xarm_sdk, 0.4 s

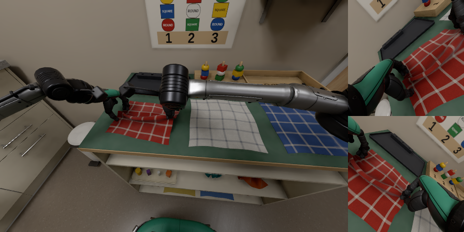R 495 60 44, 1 6 -100, 100 3 2, 0, tips 12 45 119, 22 41 122, 5 58 122, -10 43 56, -22 42 51. L 517 266 24, 0 -6 -100, -98 21 -2, 47, tips 15 -16 125, 23 -78 125, 6 -78 125, -10 -41 63, -22 -40 57. Base. Head 6 31. Camera 204 9 356, 68 8 -73, 9 -100 -3
right.set_servo_cartesian([494.8, 59.9, 43.5, 179.1, -3.6, 92.0])
right.set_gripper_position(0)
right.move_thumb(11.9, 44.6, 119.4)
right.move_index(21.8, 41.4, 122.3)
right.move_middle(5.4, 57.9, 121.8)
right.move_ring(-10.2, 43.0, 56.0)
right.move_little(-22.0, 42.1, 50.9)
left.set_servo_cartesian([516.8, 266.3, 23.8, -179.1, -3.4, -102.5])
left.set_gripper_position(415)
left.move_thumb(15.0, -16.0, 124.6)
left.move_index(23.5, -78.0, 125.1)
left.move_middle(6.0, -77.6, 125.4)
left.move_ring(-10.2, -41.1, 63.4)
left.move_little(-21.6, -39.8, 57.0)
base.move(0.0, 0.0, 0.0)
head.move(5.7, 31.5)

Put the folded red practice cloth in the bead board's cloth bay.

right.set_servo_cartesian([494.8, 59.9, 43.4, 179.2, -3.5, 92.2])
right.move_thumb(18.6, 61.9, 110.5)
right.move_index(17.6, 31.1, 116.8)
right.move_middle(6.0, 51.7, 118.7)
right.move_ring(-10.7, 42.5, 55.7)
right.move_little(-21.6, 42.1, 50.9)
left.set_servo_cartesian([518.1, 266.6, 25.7, -179.1, -3.4, -102.4])
left.set_gripper_position(406)
left.move_thumb(15.2, -16.1, 124.7)
left.move_index(23.6, -76.9, 125.1)
left.move_middle(6.0, -77.9, 125.5)
left.move_ring(-10.2, -40.0, 65.9)
left.move_little(-21.7, -39.7, 58.8)
base.move(-0.1, 0.0, 0.0)
